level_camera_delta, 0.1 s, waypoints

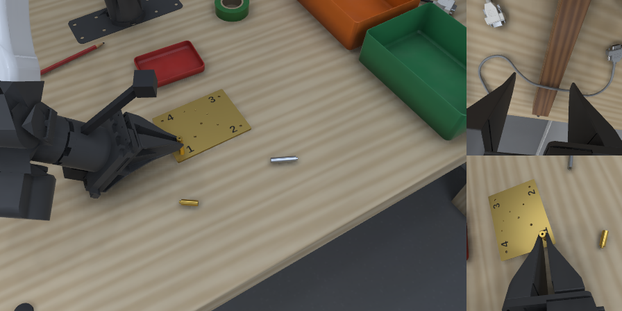R -84 484 350, 66 71 25, 35 1 -94, 7. L 490 409 664, -1 100 7, 85 -2 53, 75. Camera 515, -1 83 56, 100 1 0

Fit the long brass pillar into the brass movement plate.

R501500500501500500531 L500500500
